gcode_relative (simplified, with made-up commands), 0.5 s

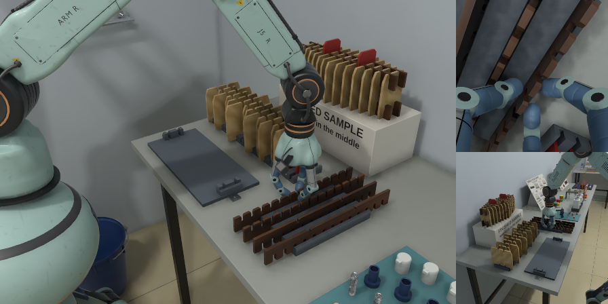R 405 -312 38, 0 1 -100, 24 97 1, 21, tips 0 -19 147, 16 9 146, -16 9 146. Base. Camera -194 -730 579, 59 62 -52, 70 -71 -5

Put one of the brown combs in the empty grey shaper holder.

G91 G1 X0.0 Y0.0 Z0.0 A0.0 B0.0 C0.0 S7.7
M100 (thumb) 0.0 8.1 -0.3
M100 (index) -6.6 -3.3 0.1
M100 (middle) 6.6 -3.3 0.1
